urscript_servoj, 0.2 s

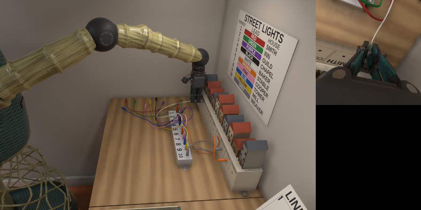R joints 114 -11 2 48 2 -64 24, 999 -41 84, 2 0 -100, 24 97 1, 9. Torso joints 559. Base. Camera 483 -939 718, 27 79 -55, 95 -32 1
servoj([1.9899, -0.1896, 0.0434, 0.8401, 0.0418, -1.1241, 0.4185])
rq_move(234)
set_torso([0.559])
set_base([0.000, 0.000, 0.0000])

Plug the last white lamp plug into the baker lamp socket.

servoj([1.9952, -0.1907, 0.0425, 0.8493, 0.0408, -1.1124, 0.4189])
rq_move(255)
set_base([0.000, 0.000, -0.0001])
